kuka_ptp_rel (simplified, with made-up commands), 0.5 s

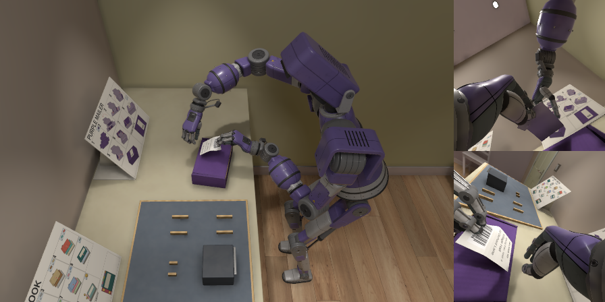R joints 111 42 -103 77 116 -46 -39, 588 -146 969, 0 0 -100, 47 88 0, 12, tips 15 34 124, 21 60 126, 4 60 125, -13 61 122. L joints 26 0 -54 104 89 45 -99, 473 -109 1001, 92 -13 -38, -37 5 -93, 0, tips 16 -40 124, 20 -50 125, 4 -50 125, -12 -45 121. Torso joints 466. Base. Camera 447 903 2048, 0 -67 -74, -100 -1 1

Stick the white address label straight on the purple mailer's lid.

R: PTP_REL {A1 -0.01, A2 0.19, A3 -0.15, A4 0.59, A5 -0.27, A6 0.33, A7 0.40}
R: GRIP(11.7)
L: PTP_REL {A1 0.31, A2 -0.62, A3 -0.37, A4 -1.95, A5 -1.51, A6 0.62, A7 1.73}
L: GRIP(0.5)
